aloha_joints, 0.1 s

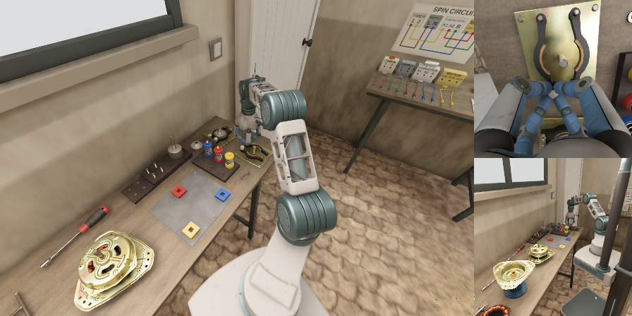R joints 60 -46 43 71 0 66 -78, 609 -269 894, 0 0 -100, 45 89 0, 11, tips 0 -15 157, 15 0 157, 0 15 157, -15 0 157. Torso joints 560. Base. Camera 10 124 1533, 60 -34 -73, -49 -87 0
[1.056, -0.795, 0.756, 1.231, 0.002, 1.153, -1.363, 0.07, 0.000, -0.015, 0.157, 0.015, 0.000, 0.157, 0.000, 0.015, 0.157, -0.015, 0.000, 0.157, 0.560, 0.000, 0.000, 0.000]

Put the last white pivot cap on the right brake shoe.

[1.056, -0.796, 0.762, 1.234, 0.002, 1.143, -1.363, 0.00, 0.000, 0.004, 0.146, -0.015, 0.001, 0.136, 0.000, -0.017, 0.135, 0.016, 0.001, 0.135, 0.560, 0.000, 0.000, 0.000]
